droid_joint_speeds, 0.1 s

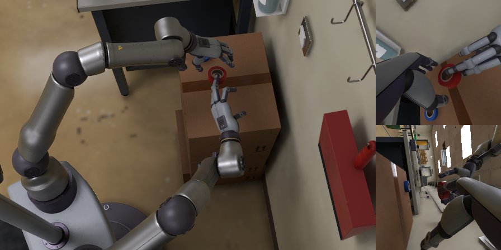R joints -15 55 93 -62 -50 -27, 684 106 958, 74 49 -45, -24 83 51, 106, tips 17 -12 136, 29 124 133, 6 146 130, -14 75 133. L joints -9 35 74 -21 39 1, 660 226 1009, 0 0 -100, -97 25 0, 88, tips 17 -25 137, 30 -128 131, 5 -130 135, -19 -129 130. Camera 282 -422 2342, 15 34 -93, 89 -46 -2

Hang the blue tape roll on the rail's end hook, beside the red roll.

[0.11, -0.53, 0.42, -0.31, 0.30, 0.24, 0.00, 0.000, 0.000, 0.000, 0.000, 0.000, 0.000, 0.000, 0.000, 0.000, 0.000, 0.000, 0.000, 0.28, 0.18, -0.65, 0.29, 0.37, -0.47, 0.17, 0.000, 0.000, 0.000, 0.000, 0.000, 0.000, 0.000, 0.000, 0.000, 0.000, 0.000, 0.000]
